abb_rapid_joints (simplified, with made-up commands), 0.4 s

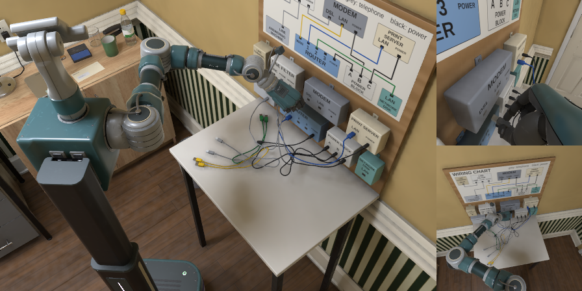R joints 87 -9 99 103 -95 -34 57, 398 -606 261, 34 -37 -86, -71 -70 2, 0, tips 18 37 124, 17 58 125, 6 45 62, -10 43 56, -22 42 51. Torso joints 866. Base. Camera -626 -485 1248, 64 11 -76, 8 -99 -8
MoveAbsJ [87.2,-9.1,99.1,102.9,-95.3,-34.5,57.3], v10, fine, tool0;
g_MoveTo 0.0;
Set_thumb [18.2,36.6,123.8];
Set_index [17.3,58.1,124.9];
Set_middle [6.5,45.0,62.4];
Set_ring [-10.0,43.1,55.8];
Set_little [-21.8,41.7,51.2];
Set_torso [866.2];
Set_base [0.0,0.0,0.0];

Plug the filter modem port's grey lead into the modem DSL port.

MoveAbsJ [86.9,-8.6,98.9,102.0,-95.6,-34.7,58.0], v10, fine, tool0;
Set_thumb [21.0,53.9,117.4];
Set_index [19.6,40.6,117.8];
Set_middle [6.4,45.0,63.3];
Set_ring [-10.2,43.4,55.6];
Set_little [-21.4,41.7,51.2];
Set_base [-0.2,0.1,0.0];
